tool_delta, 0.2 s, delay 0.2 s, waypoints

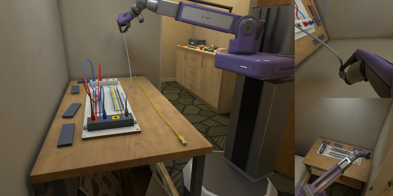R -156 34 1358, -12 73 68, -98 1 -17, 0, tips 16 42 121, 15 64 122, 7 33 71, -8 29 64, -17 31 56. Base. Camera 349, 0 35 94, 100 0 0

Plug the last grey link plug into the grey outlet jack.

R469582459495503495501t502518492i503482495m500500499r500499500l500500501 B501500500
